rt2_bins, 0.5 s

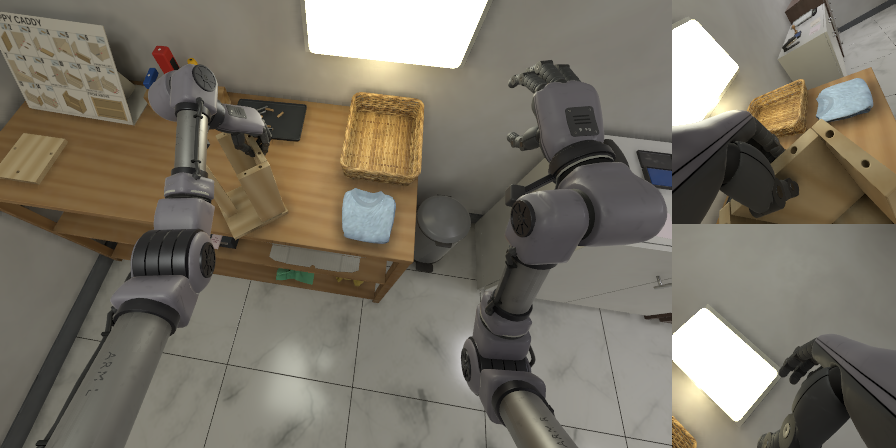R 582 -294 1251, 74 -4 -68, 68 9 73, 68, tips 15 5 124, 24 88 125, 5 89 125, -15 89 122, -37 88 109. L 690 199 1009, 1 0 -100, -38 92 -1, 8, tips 15 -34 124, 21 -58 126, 5 -57 125, -11 -55 122, -29 -54 108. Base. Head 0 66. Camera 220 0 1609, 41 0 -91, 0 -100 0

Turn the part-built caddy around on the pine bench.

0 128 128 128 128 128 128 73 128 128 128 128 128 128 128 128 128 128 128 128 128 128 128 107 123 128 127 128 56 255 127 128 129 127 128 127 128 128 128 128 128 128 128 128 128 128 128 128 128 128
